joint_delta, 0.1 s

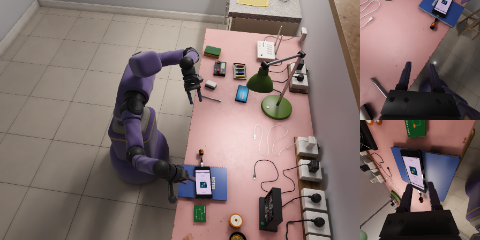R joints 68 71 4 69 74 -103 63, 418 -467 72, 59 16 -79, -78 -11 -61, 32. L joints 114 17 -58 107 -98 81 31, 397 -91 138, 35 -63 -69, -87 -49 0, 36. Torso joints 87. Camera 451 -908 1143, -9 57 -82, 99 16 0

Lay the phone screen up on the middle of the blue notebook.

R495572494515587503518500 L498501499500499499500500
